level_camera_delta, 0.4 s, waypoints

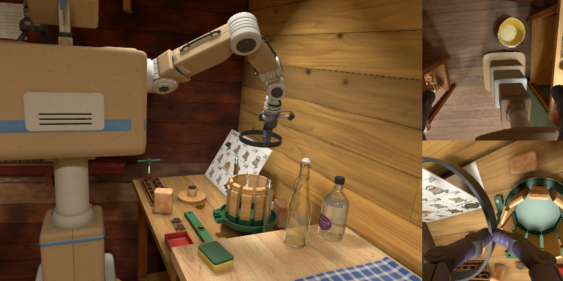R 228 325 1245, -1 93 36, 1 36 -93, 0, tips 0 -7 145, 0 6 145. L -658 64 1305, 0 100 0, 94 0 33, 126, tips 0 75 146, 0 -74 147. Base. Camera 1476, 2 25 97, 100 -6 0

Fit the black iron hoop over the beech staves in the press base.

R499494476500501500501t500536473i500455461 L500500499500500500500 B500500500
